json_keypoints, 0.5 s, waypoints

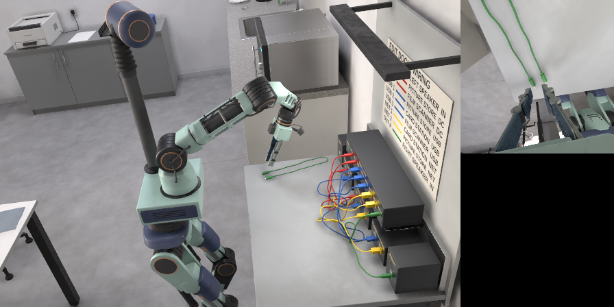R 377 294 86, -38 -5 -92, 13 -99 0, 27. Base. Camera 313 -1231 1160, -6 83 -55, 99 -2 -13
{"arm": {"points": [422.4, 299.7, 197.0, 374.0, 317.4, 86.1, 379.8, 270.9, 86.0]}, "base": [0.0, 0.0, 0.000]}

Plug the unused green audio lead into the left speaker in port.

{"arm": {"points": [410.7, 320.8, 190.2, 360.5, 330.9, 79.1, 373.3, 285.8, 79.1]}}
